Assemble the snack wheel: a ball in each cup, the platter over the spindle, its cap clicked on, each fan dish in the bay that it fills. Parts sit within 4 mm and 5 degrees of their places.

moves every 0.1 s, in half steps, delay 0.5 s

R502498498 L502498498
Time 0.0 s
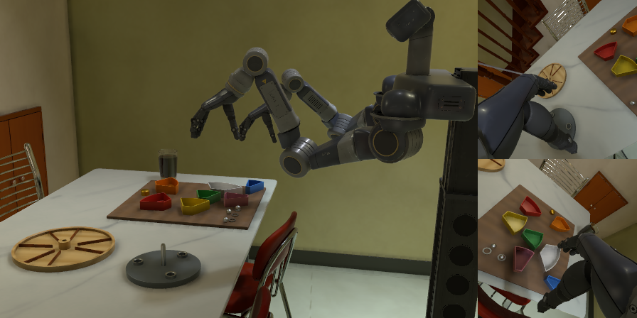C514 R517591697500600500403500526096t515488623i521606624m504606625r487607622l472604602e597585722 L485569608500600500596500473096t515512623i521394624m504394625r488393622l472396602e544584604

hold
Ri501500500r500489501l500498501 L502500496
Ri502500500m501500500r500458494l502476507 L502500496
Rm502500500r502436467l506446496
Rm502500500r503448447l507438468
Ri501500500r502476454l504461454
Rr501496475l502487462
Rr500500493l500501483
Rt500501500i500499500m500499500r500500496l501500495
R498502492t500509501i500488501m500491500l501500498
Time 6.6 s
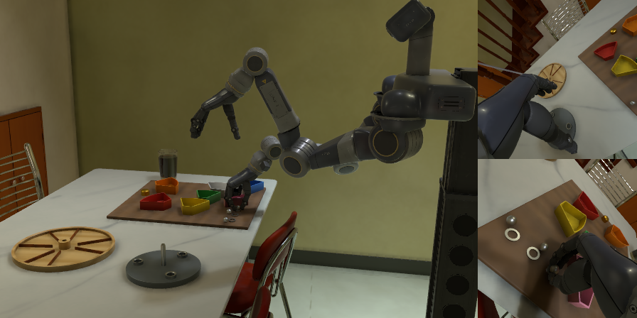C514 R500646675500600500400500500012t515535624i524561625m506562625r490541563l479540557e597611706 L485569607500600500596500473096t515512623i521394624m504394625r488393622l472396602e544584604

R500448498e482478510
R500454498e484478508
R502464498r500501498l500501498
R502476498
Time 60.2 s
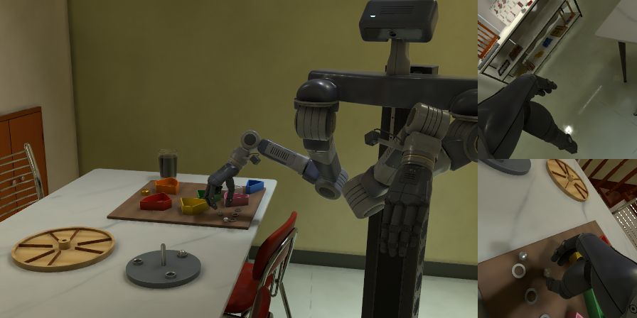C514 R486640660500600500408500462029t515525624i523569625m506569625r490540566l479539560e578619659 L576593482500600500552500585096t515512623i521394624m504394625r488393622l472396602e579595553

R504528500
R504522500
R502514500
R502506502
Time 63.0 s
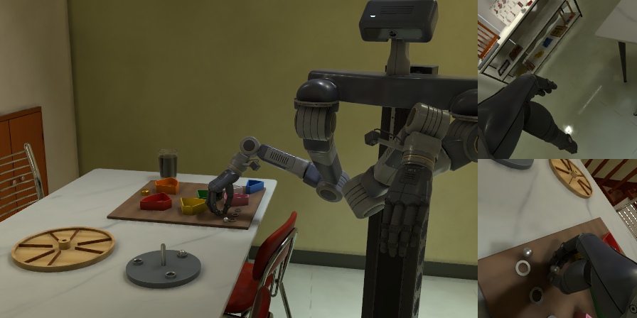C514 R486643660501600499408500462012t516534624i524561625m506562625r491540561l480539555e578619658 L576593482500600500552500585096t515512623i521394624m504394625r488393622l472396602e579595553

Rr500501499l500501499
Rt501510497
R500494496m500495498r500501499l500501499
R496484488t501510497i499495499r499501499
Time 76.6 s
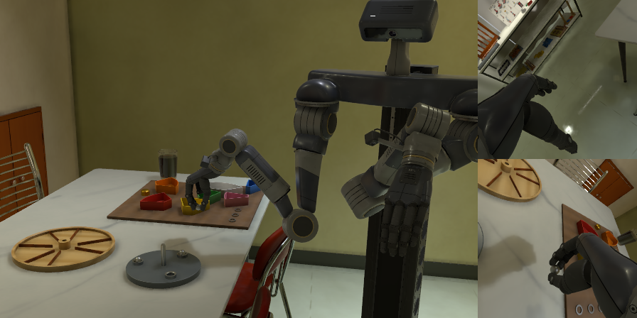C514 R468626614500600501412500548011t515534624i524560625m506561625r490542556l478541551e544630591 L576592482500600499552500585096t515512623i521394624m504394625r488393622l472396602e579595553

R488498404498478500500
R492498400498478502500
R496498400500478502500
R502502402500478500500
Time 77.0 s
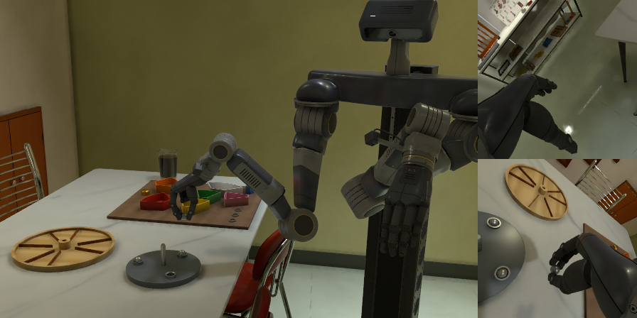C514 R461626593500600501406500533011t515534624i524560625m506561625r490542556l478541551e542627585 L576593482500600500552500585096t515512623i521394624m504394625r488393622l472396602e579595553

R506508408500480500500
R509518422498484500500
R509532442498488500500
R507540464
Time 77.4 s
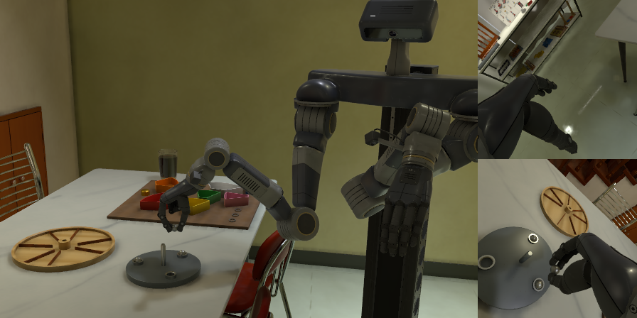C514 R457627571500600501401500517011t515534624i524560625m506561625r490542556l478541551e542624580 L576593482500600499552500585096t515512623i521394624m504394625r488393622l472396602e579595553

R504542486500496502500
R502534498
R502520502
R502508500498500500500
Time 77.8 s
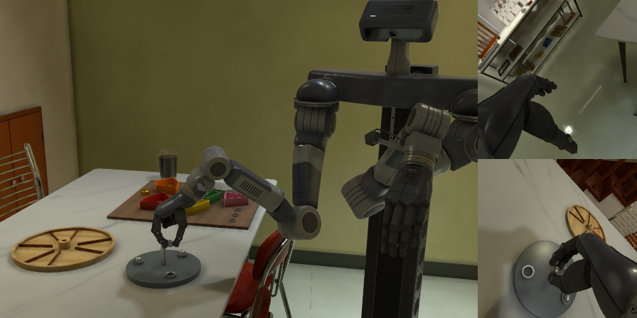C514 R458630551500600501400500503011t515534624i524560625m506561625r490542556l478541551e543623577 L576593481500600500552500585096t515512623i521394624m504394625r488393622l472396602e579595554

hold
hold
R504502502
R504506502
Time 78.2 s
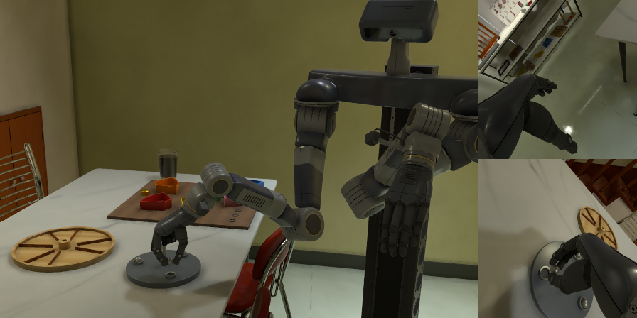C514 R458639548500600501400499500011t515534624i524560625m506561625r490542556l478541551e545626581 L576593482500600500552500585096t515512623i521394624m504394625r488393622l472396602e579595554

R504512500
R502516500
R502514502
R502508502
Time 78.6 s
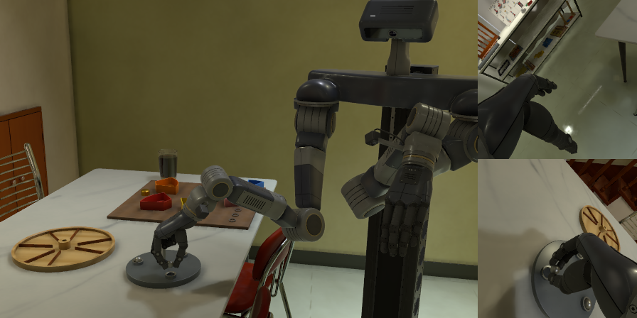C514 R458639548500600500400500500011t515534624i524560625m506561625r490542556l478541551e545626581 L576593482500600500552500585096t515512623i521394624m504394625r488393622l472396602e579595553

R502504502
hold
Rt502511497i499496499m500494498r499501500
hold
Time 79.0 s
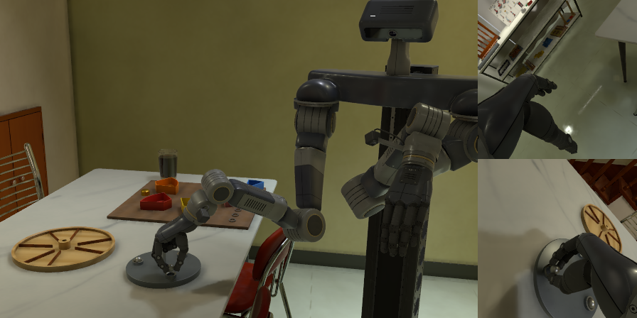C514 R459643548500600501400500500011t515534624i524560625m506561625r490542556l478541551e546627583 L576593482500600500552500585096t515512623i521394624m504394625r488393622l472396602e579595553

R502500500500500498500t501509497i499497499m500496498r500501500
Rt500503499i500499499m500499499r501500500
Rt499499500i500501500m500501500
Rt500498500i500502500m500502500r500499500
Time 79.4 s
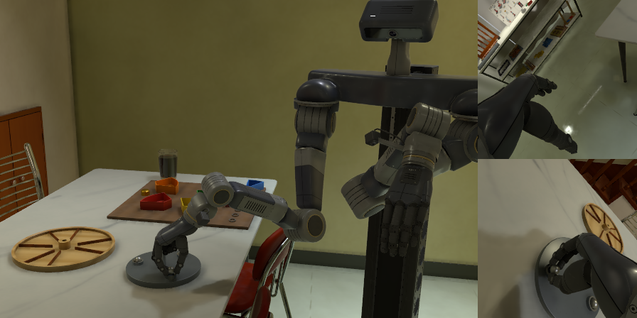C514 R459644548500600500400500500011t515534624i524559625m506561625r490542556l478541551e546627583 L577593482500600500552500585096t515512623i521394624m504394625r488393622l472396602e579595553

Rt500497500i500504500m500504500
Rt500496500i500505500m500505500
Rt500493500i500509501m500506501r500499502l500499501
Ri500508501r500498506l501498505
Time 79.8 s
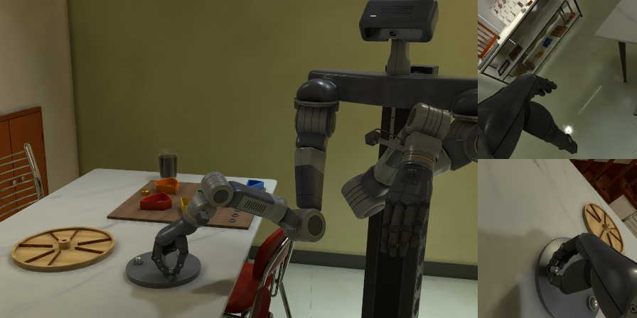C514 R459644548500600500400500500012t515533624i524560625m506561625r490543556l478541551e546627583 L576593482500600500552500585096t515512623i521394624m504394625r488393622l472396602e579595553

R502498502i500504500m500504501r500500505l500499504
Rt500499500m500504501r500499504l500499503
R502498502r500500502l500500502
R502490502r500500502
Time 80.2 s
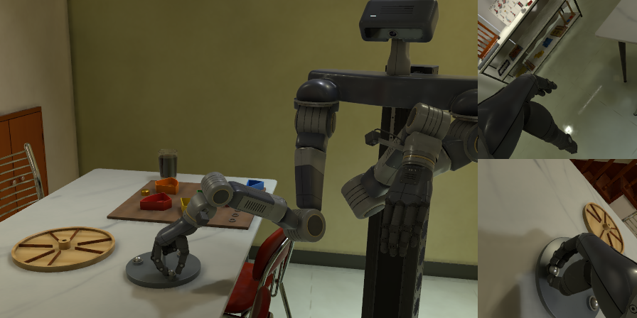C514 R459644548501600500400501500020t515529624i524564625m506565625r490542556l478541551e546627583 L576593482500600500552500585096t515512623i521394624m504394625r488393622l472396602e579595553

R500478502m500499500r500500502l501500502
R494460506r500500502
R488444514500500502500r500500502l500500502
R474440528500498504500r500500502l500500502
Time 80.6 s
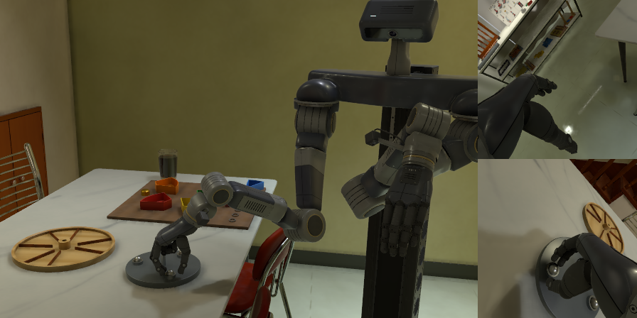C514 R459644548501600500400501500030t515524624i524569625m506569626r490541562l478540556e546627583 L576593482500600500552500585096t515512623i521394624m504394625r488393622l472396602e579595553

R459442543498498504500
R445458557498496506500
R435474565500496506500
R433488569500496506500
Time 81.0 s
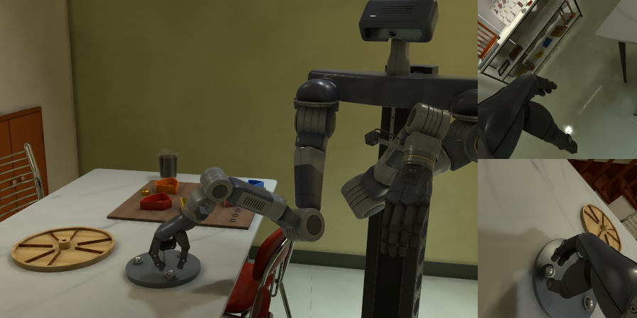C514 R458637549500600500400500500029t515525624i524569625m506569626r490541564l479539558e544625579 L576593482500600500552500585096t515512623i521394624m504394625r488393622l472396602e579595553

R433496571500496508500
R433500571500496508500
R431498569498496508500
R431498569498496508500
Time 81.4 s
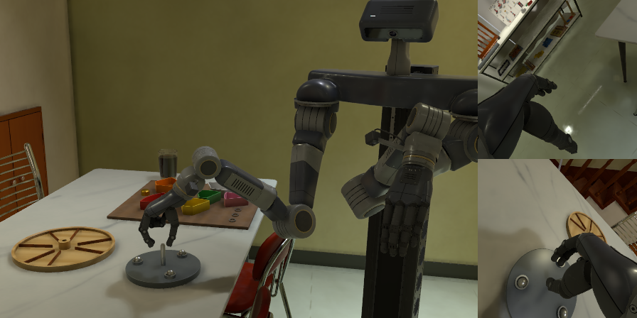C514 R447627559497600500400497498029t515525624i524569625m506569626r490541566l479539559e535621577 L576593482500600500552500585096t515512623i521394624m504394625r488393622l472396602e579595553

R433500571500496508500e454482513
R433500571500496508500
R433500569498496508500
R433508569498496508500
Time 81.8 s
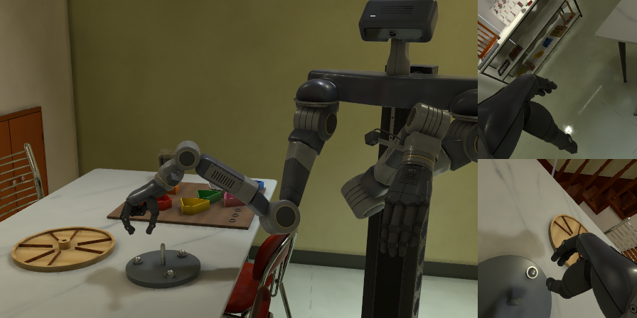C514 R431626575492600500400492494029t515525624i524569625m506569626r490541566l479539559e525619581 L576593482500600500552500585096t515512623i521394624m504394625r488393622l472396602e579595553

R433518569500496508500
R435530567500496508500
R441542563498496508500
R453546551498498506500
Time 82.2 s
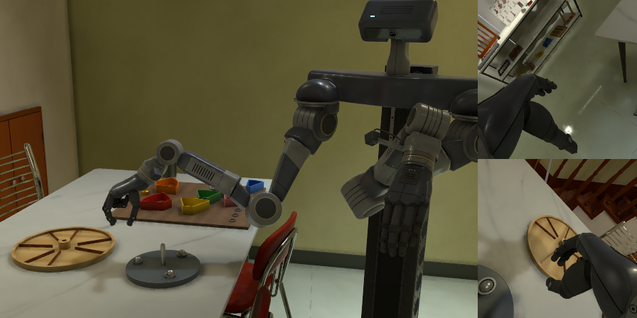C514 R415627591487599499401487491029t515525624i524569625m506569626r490541566l479539559e514614585 L576593482500600500552500585096t515512623i521394624m504394625r488393622l472396602e579595553

R467542537500498506500
R482530520
R494516506500500502500
R500506502
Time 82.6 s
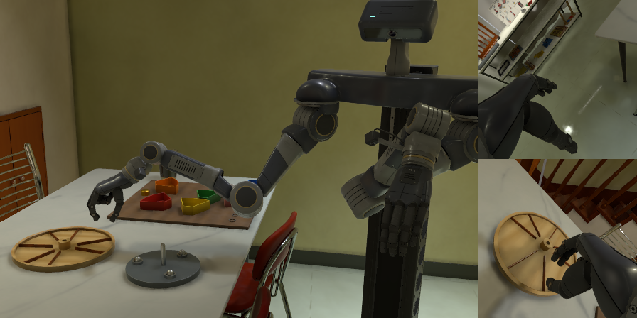C514 R400632606482598498402482488029t515525624i524569625m506569626r490541566l479539559e504610594 L576593482500600500552500585096t515512623i521394624m504394625r488393622l472396602e579595553

hold
hold
hold
R504502498t500492500i500507500m500508500
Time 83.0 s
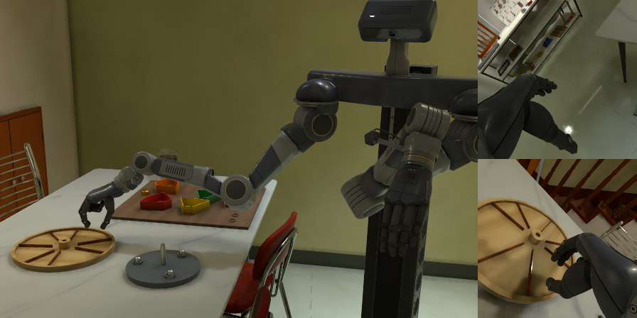C514 R393641613479598497403479487029t515525624i524569625m506569626r490541566l479539559e501609598 L576593482500600499552500585096t515512623i521394624m504394625r488393622l472396602e579595553

R504508496500500502500
R504514498
R504520500
R502516500
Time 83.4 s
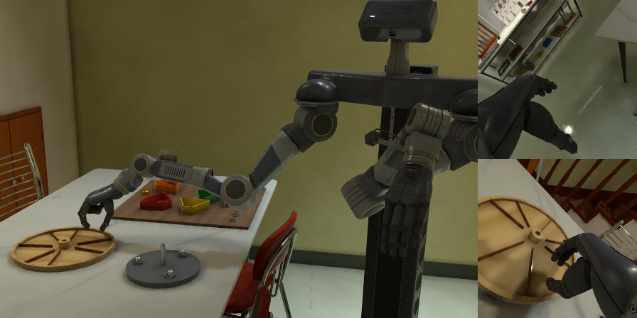C514 R393641613479598497403479487029t515525624i524569625m506569626r490541566l479539559e501609599 L576593482500600500552500585096t515512623i521394624m504394625r488393622l472396602e579595553

R504510502
R508504506
R516500510
R528500520
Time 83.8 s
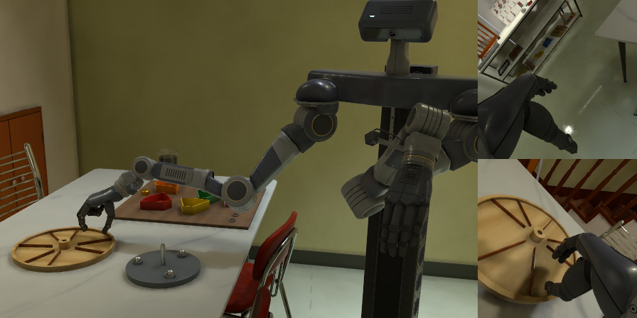C514 R393644613479598497403478487044t515517625i524576625m506576626r490541566l479539559e502610599 L576593482500600500552500585096t515512623i521394624m504394625r488393622l472396602e579595553

R541498529
R549498539t498494500e524522500
R553498543t497493500
R553498539t497492500
